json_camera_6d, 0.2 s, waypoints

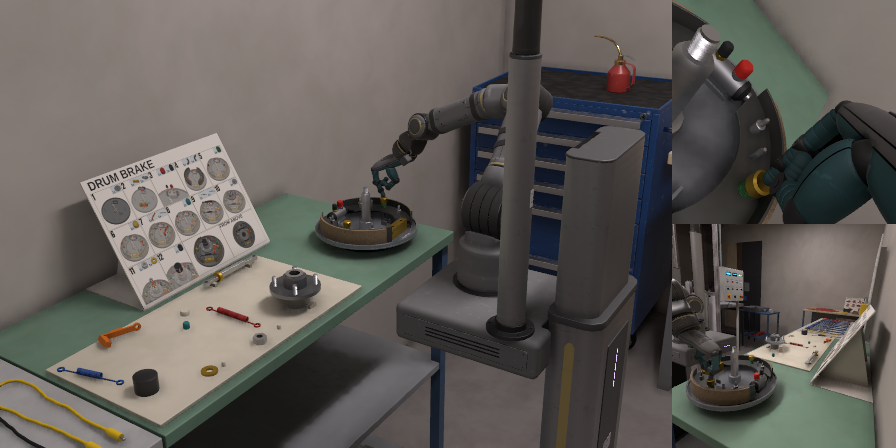R 121 -79 2102, 2 92 39, -85 -19 50, 0, tips 18 37 68, 15 39 104, 5 37 63. Base. Camera 1689, -3 -92 -38
{"arm": {"position": [0.121, -0.079, 2.102], "rotation": [-0.533, 0.343, -0.774, -0.846, -0.193, 0.497], "gripper": 0.000, "thumb": [0.018, 0.037, 0.068], "index": [0.015, 0.039, 0.104], "middle": [0.005, 0.037, 0.063]}, "base": [0.000, 0.000, 0.000]}

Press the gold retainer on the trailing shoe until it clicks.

{"arm": {"position": [0.122, -0.083, 2.100], "rotation": [-0.533, 0.343, -0.774, -0.846, -0.179, 0.503], "gripper": 0.000, "thumb": [0.018, 0.037, 0.067], "index": [0.014, 0.042, 0.105], "middle": [0.005, 0.036, 0.063]}, "base": [0.000, 0.000, 0.000]}
